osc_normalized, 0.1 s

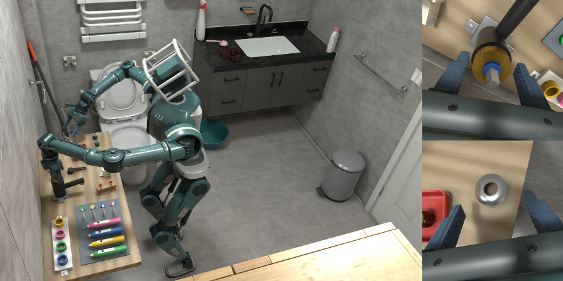R 526 -297 67, 58 26 -77, 41 -91 0, 79. L 602 92 124, -3 2 -100, -38 93 3, 60. Base. Camera 467 1479 1492, -30 -70 -65, -94 33 9

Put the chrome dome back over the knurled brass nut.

[0.000, 0.000, 0.000, 0.000, 0.000, 0.000, -0.43, 0.000, -0.003, 0.000, 0.008, 0.000, 0.332, -0.10, 0.000, 0.000, 0.000]
